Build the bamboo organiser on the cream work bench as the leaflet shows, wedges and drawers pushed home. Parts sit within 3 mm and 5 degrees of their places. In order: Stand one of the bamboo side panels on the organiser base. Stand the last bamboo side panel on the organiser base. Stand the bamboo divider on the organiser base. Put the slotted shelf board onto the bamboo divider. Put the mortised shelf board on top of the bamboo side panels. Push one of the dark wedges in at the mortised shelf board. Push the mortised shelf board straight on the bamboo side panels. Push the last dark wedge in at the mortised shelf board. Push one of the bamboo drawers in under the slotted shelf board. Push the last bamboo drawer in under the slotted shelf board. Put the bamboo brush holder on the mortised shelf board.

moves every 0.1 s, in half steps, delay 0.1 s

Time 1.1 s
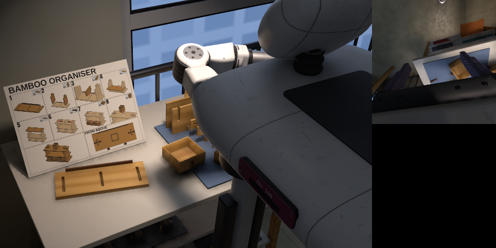C535 R596716552500600500412500453110e507653537

hold
B504497504
B514491516
B527482531
B539475543
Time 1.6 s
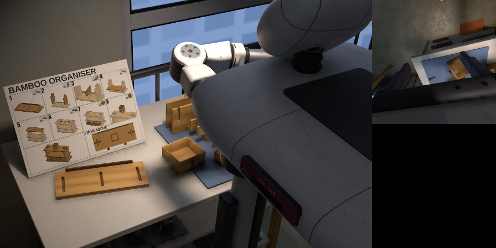C535 R590715559500600500414500449110e502653540

B546471549
B547471550
B542474546
B533480536
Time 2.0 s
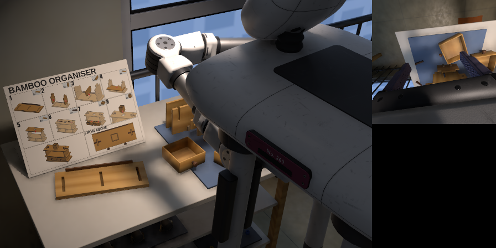C535 R566716585500600500423500436110e484653551

B520487522
B507495508
hold
hold
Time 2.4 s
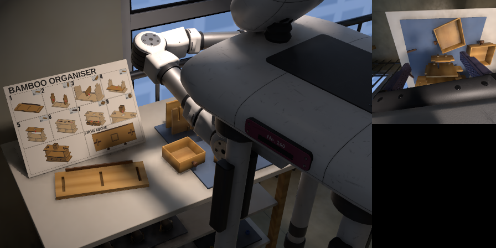C535 R562716589500600500425500434110e479653553

hold
hold
hold
hold
R494488502503490492460
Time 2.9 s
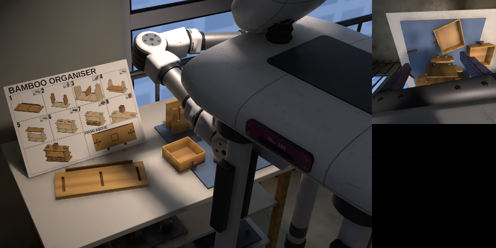C535 R562716588500600500425500434110e479653553

R485478506507480485460
R476478509510474481460
R468486512509472479500
R464498512509472478500
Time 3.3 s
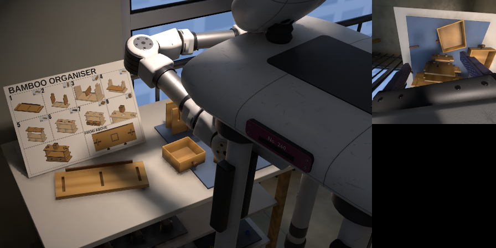C535 R559712590511599506436512424107e470655545

R460506513506472476460
R459510511506472476460
R462512512506472476460
R464514512503474475469
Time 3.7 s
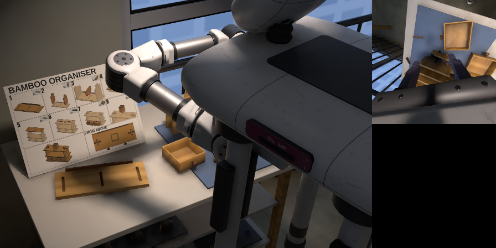C535 R550713593526595515457525413049e459663532

R464518512503474473500
R463520510501474474500
R463520510501474474500
R466520511501474474500
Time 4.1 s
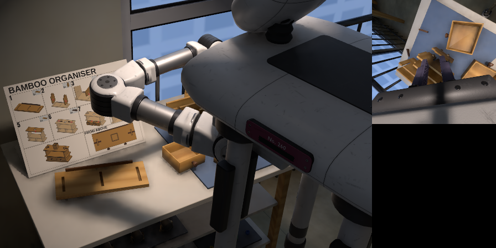C535 R541717596542588523484533407026e451675519

R466520511498476473500
R467522510498476471500
R467524510498476471500
R467524510498478471500
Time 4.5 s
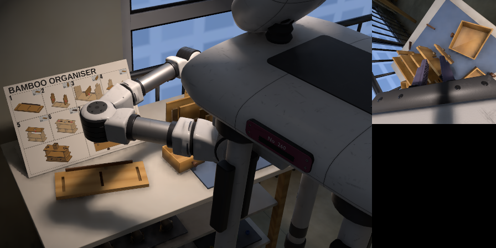C535 R535721598553579530505532405026e448688508

R467526510496480472500
R469526509495480470500
R471528509494480468500
R471528509492482469500
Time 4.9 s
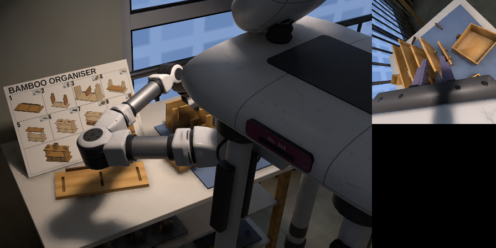C535 R528728600566565537529523407026e449702498

R473530508492482469500
R477532507492482469500
R481534505491484469500
R487532505491488471500
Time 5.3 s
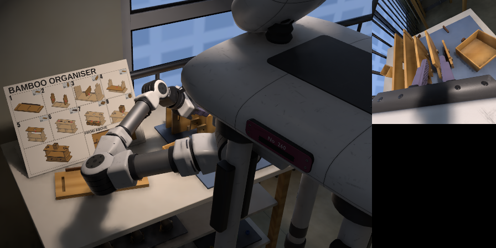C535 R522734602575551542545508411026e453715490

R493528503493490477500
R496518501497494486500
hold
hold
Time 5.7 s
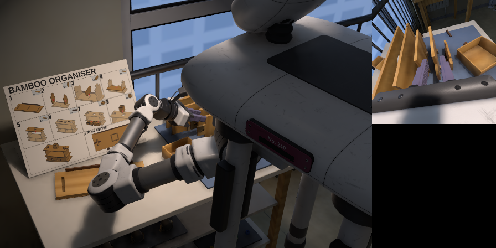C535 R521738603578543545549500413026e457722488

hold
R514504508498500501500
R526510518
R536518523
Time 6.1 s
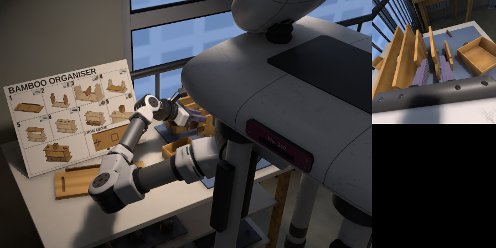C535 R523739604578544544549500413026e456721491

R539522524
R536520521
R528514517
R514508510
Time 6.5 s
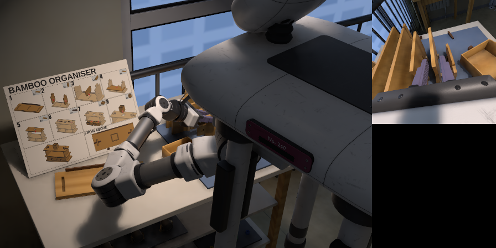C535 R532743609578544544549499413026e458723497

R505504502
hold
R500500500500500500474
hold
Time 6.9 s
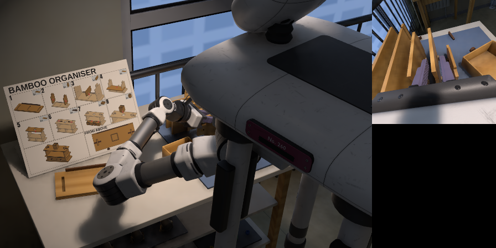C535 R532744609578544544549500413026e458723497

hold
hold
hold
hold
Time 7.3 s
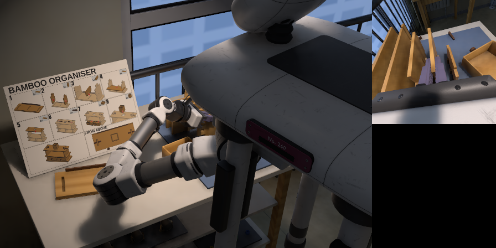C535 R532744609578544544549500413007e458723497

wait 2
R500482500
R499462498497500499500
R499448496489500500500
R496442495479498501500
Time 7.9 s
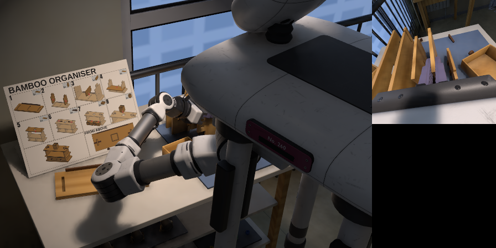C535 R532736609578547542550495413007e455718499

R493442492471496502500
R488446490465494505500
R482450486465494505500
R474454482465492505500
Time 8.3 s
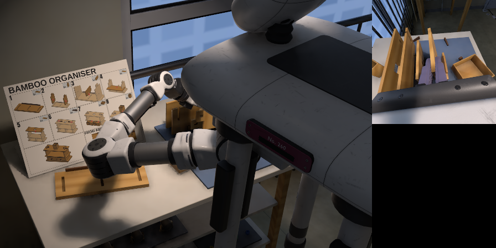C535 R529724606574559532554475420007e450701504

R468460478463492505500
R463464476464490507500
R459470471465490509500
R454476468467490508500
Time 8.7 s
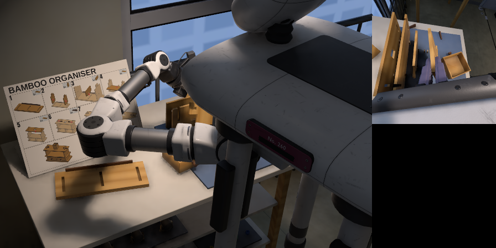C535 R522718601569570521561461431007e447685505

R451484467467488510500
R451490465466488511500
R449494466466488513500
R448498464468486512500
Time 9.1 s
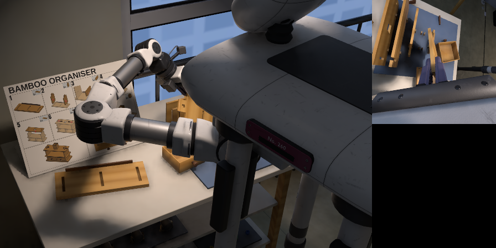C535 R511715594561579508570451448007e447674503

R446502465469486514500
R446506465470486516500
R448508464470486516500
R448510464470484518500
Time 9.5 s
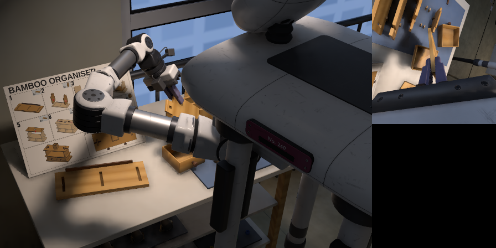C535 R497717585550586494582451471007e447665501

R448512464471484520500
R449514466471484520500
R449518466473482519500
R449520466474482521500
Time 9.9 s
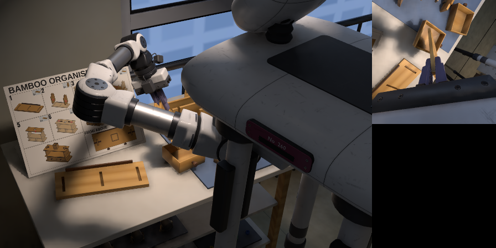C535 R486720578538590481591460492007e449657500

R449522466474484523500
R451524467475484524500
R452526469477482524500
R455528470478482526500
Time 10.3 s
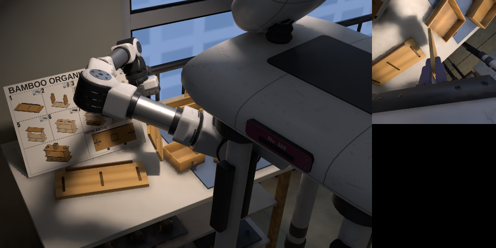C535 R476725572527592470596475508007e451652501

R458534473479484525500
R463538476479484525500
R471536481483486523500
R481530488488490519500
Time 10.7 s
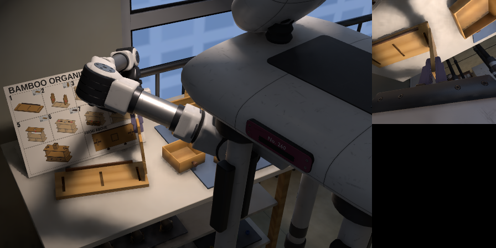C535 R468733567514590460597495522007e452650505

R492518495493494511500
R497506499497498503500
hold
hold
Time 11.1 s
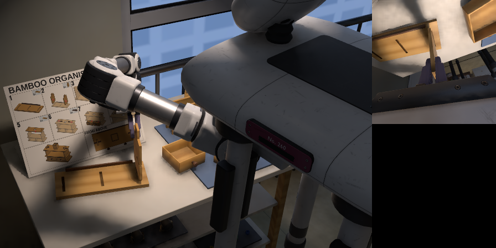C535 R467735566510590457597500524007e452650507

R501504497
R501508497
R501510497
R502510499
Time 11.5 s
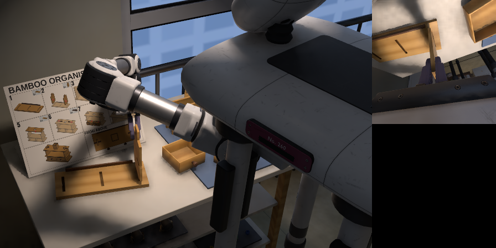C535 R467737565511590457597500524007e452651507

R500510500
R501508502
R500504500
R500502500
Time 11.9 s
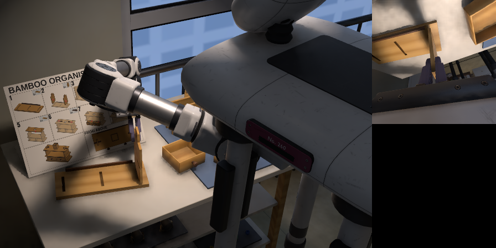C535 R467739566511590457597500524007e452652507

hold
hold
R500502500
R500506500
R500510500
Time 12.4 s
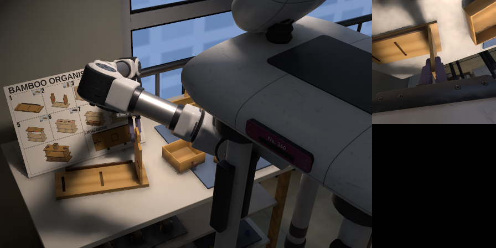C535 R467740566511590457597500524007e452652507

R500508500
R500504500
hold
hold
R499504498500500500514
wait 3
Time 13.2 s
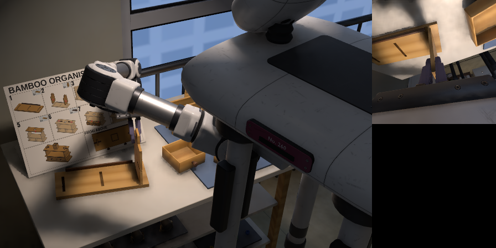C535 R467740566511590457597500524007e451653508

hold
hold
R501494502
R499482509
